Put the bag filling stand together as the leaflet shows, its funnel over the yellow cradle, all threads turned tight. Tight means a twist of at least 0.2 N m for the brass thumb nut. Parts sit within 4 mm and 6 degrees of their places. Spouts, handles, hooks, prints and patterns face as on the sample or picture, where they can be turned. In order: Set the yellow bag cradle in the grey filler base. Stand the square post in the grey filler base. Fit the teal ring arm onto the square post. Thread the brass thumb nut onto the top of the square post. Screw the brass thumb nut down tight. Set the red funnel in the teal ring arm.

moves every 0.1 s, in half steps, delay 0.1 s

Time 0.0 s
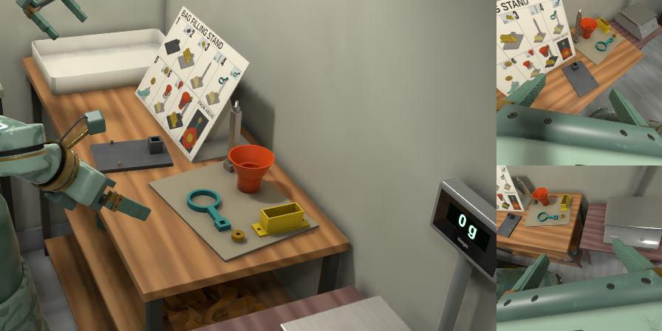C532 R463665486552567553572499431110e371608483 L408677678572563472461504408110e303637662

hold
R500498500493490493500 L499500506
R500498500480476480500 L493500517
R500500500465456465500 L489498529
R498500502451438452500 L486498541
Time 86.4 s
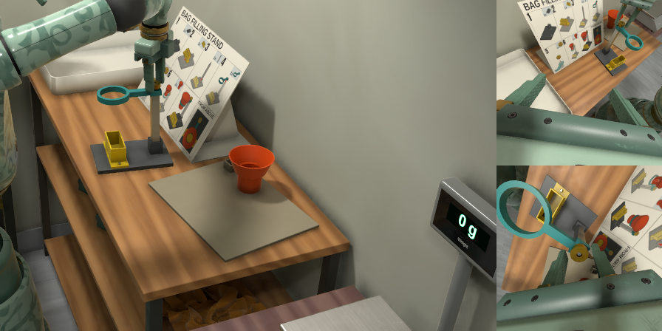C532 R459703662502600500530499595042e451628592 L388677735572563472461504408110e292674718

R500500500498390498500
R498500500498388498500
R498500498498388500500
R500500498498390500500
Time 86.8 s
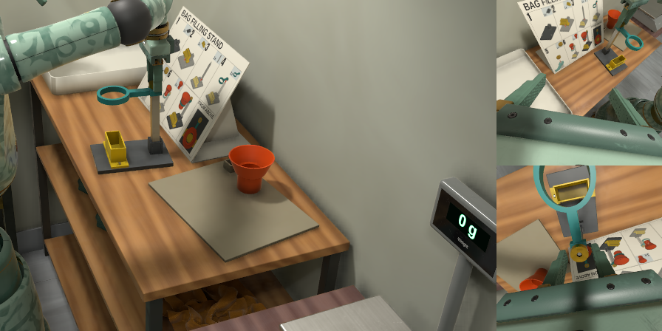C532 R459703662502600500454501589042e454635590 L388677735572563472461504408110e292674718

R500500500498388498500
R500500500498390498500
R498498500498390498500
R500498498498388498500
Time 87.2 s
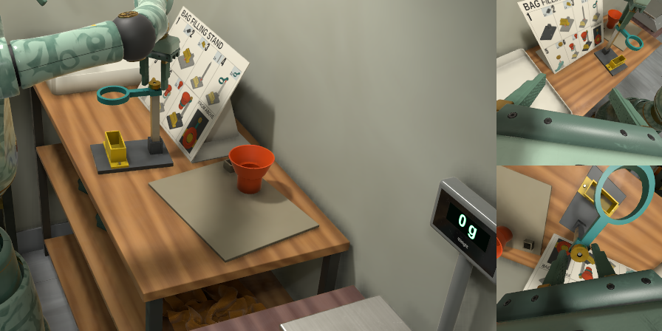C532 R459703662501600501402501520042e456644589 L388677735572563472461504408110e292674718

R500500498498388498500
R500500498496388498500
R498500500496388498500
R498500500498390498500
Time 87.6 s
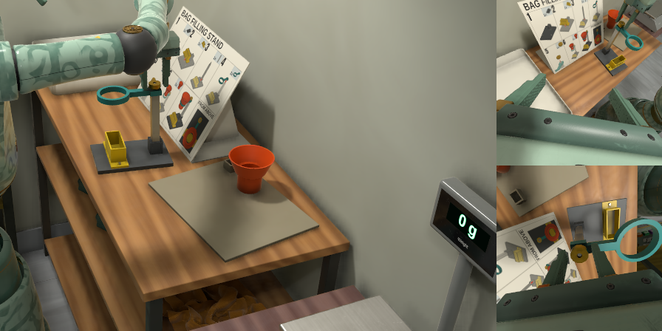C532 R459703662502600500413502451042e456649589 L388677735572563472461504408110e292674718

R498500500498390500500
R500500498498390500500
R500500500498388498500
R500498500498388498500
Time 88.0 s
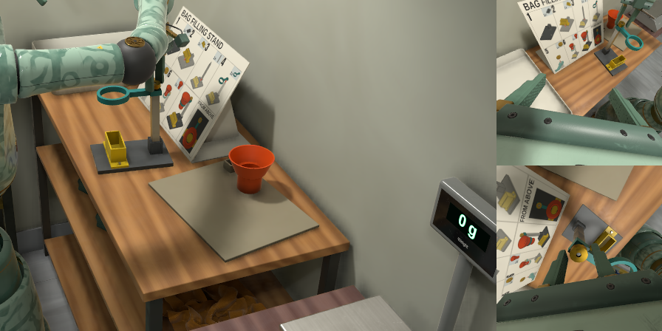C532 R459703662501600500474500404042e456655589 L388677735572563472461504408110e292674718

R498498500498388498500
R498500500498390500500
R498500500498390500500
R500500498498390498500
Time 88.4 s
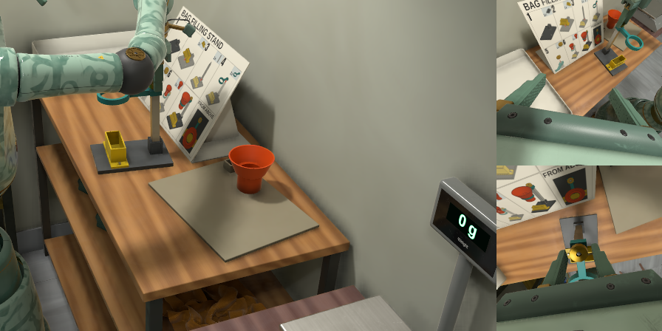C532 R459703662501600500551499414042e454661590 L388677735572563472461504408110e292674718

R500500498498388498500
R500498500498388500500
R498498500498396500500
R498500500500434500500
